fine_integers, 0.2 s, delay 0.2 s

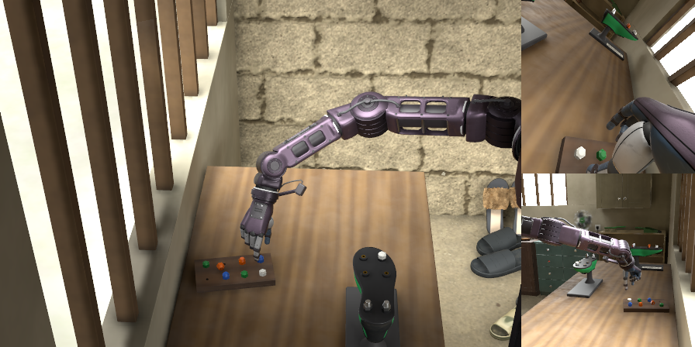R 579 -404 96, 0 0 -100, 84 54 0, 33, tips 12 8 104, 13 71 105, 6 36 62, -8 34 55, -18 33 50. Base. Camera 1427 904 1451, -44 -68 -59, -83 56 -3
57924,-40374,9563,-15042,-27569,-78,3318,1221,793,10410,1280,7112,10524,560,3629,6227,-798,3402,5536,-1782,3290,5010,0,0,0

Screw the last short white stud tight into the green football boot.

58023,-40165,7249,-15142,-27498,-74,2440,1321,1393,10410,1280,6612,10524,561,3640,6185,-799,3400,5510,-1749,3296,4993,8,6,1
